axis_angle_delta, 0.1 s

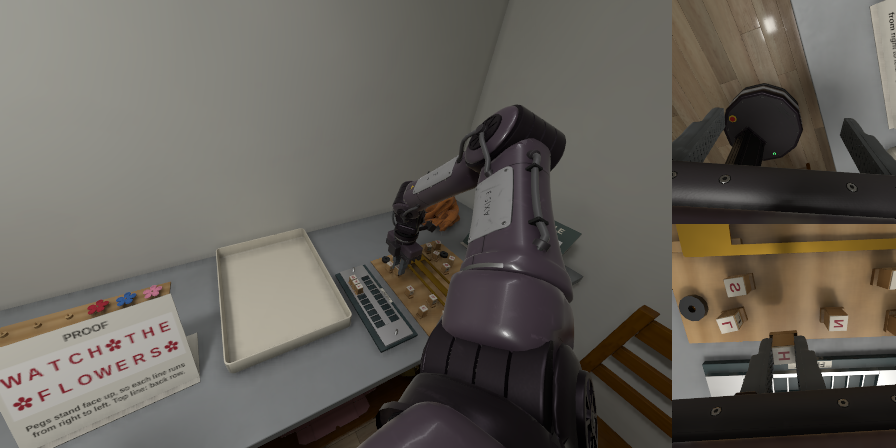R 346 -642 79, 1 0 -100, -92 38 -1, 19. L 444 267 292, 0 0 -100, 67 -75 0, 110. Base. Camera 113 -69 665, 54 -61 -58, -75 -66 0

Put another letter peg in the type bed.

right position: 0.2 1.3 2.8; rotation: 0.01 0.01 -1.00 8.5; gripper: 0.0
left position: 0.0 0.1 0.0; rotation: -0.98 -0.17 0.05 0.1
base: 0.0 0.0 0.0
